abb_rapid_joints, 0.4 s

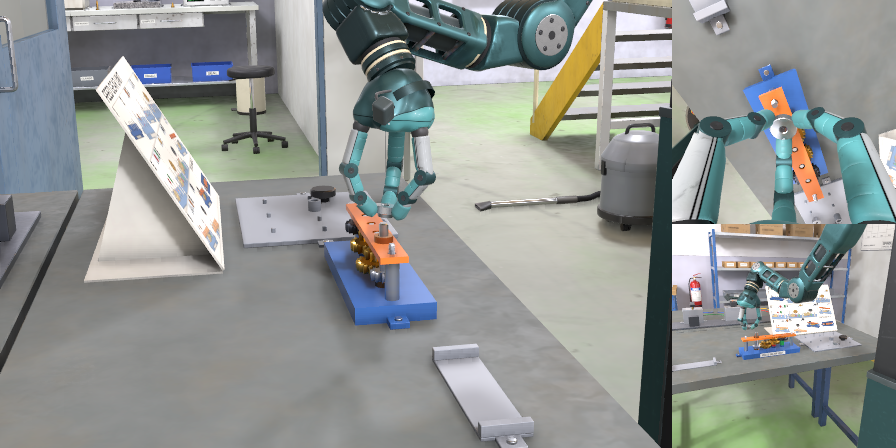R joints -2 31 77 41 -112 81, 546 87 138, 12 2 -99, 40 -92 3, 22, tips 0 -19 152, 16 9 151, -17 10 152. Torso joints 839. Camera 1050 1047 429, -40 -87 -28, -91 42 -2
MoveAbsJ [-2.1,31.2,77.1,41.2,-112.2,81.1], vmax, fine, tool0;
g_MoveTo 21.6;
Set_thumb [0.0,-19.5,151.9];
Set_index [15.8,9.1,151.3];
Set_middle [-16.9,9.8,151.9];
Set_torso [839.0];

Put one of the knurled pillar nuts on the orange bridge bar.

MoveAbsJ [-4.1,37.6,62.3,39.8,-112.0,79.2], vmax, fine, tool0;
g_MoveTo 6.6;
Set_thumb [0.0,-6.7,145.9];
Set_index [2.2,1.3,143.7];
Set_middle [-2.9,-2.3,143.8];
